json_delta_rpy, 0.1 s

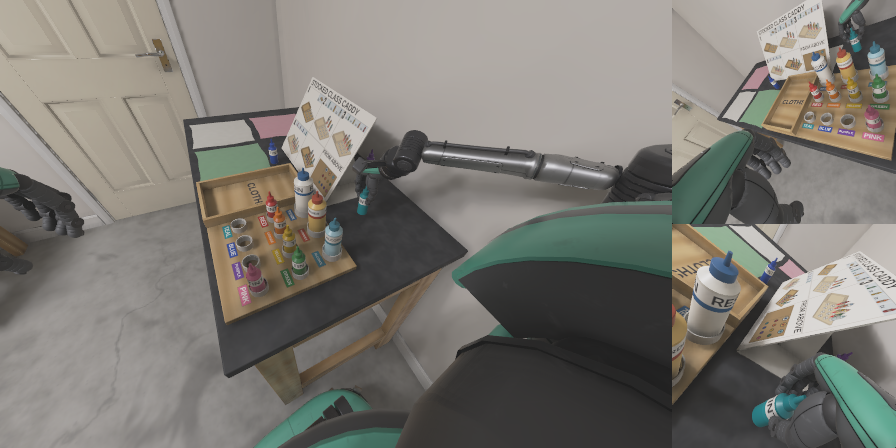R 477 -425 84, 0 -1 -100, 98 -21 1, 23, tips 15 29 124, 22 67 126, 4 67 125, -13 62 122, -28 63 109. L 462 139 246, 1 0 -100, -71 70 0, 42, tips 15 -18 125, 22 -75 126, 4 -75 125, -12 -75 122, -28 -78 109. Base. Head -35 40. Camera 120 -48 486, 55 -43 -71, -56 -82 7

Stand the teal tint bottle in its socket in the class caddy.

{"right": {"position": {"x": -2.0, "y": 0.8, "z": 18.6}, "grip": 0.09, "thumb": {"thumb_x": 0.0, "thumb_y": 1.1, "thumb_z": -0.5}, "index": {"index_x": 0.0, "index_y": -1.4, "index_z": -0.3}}}
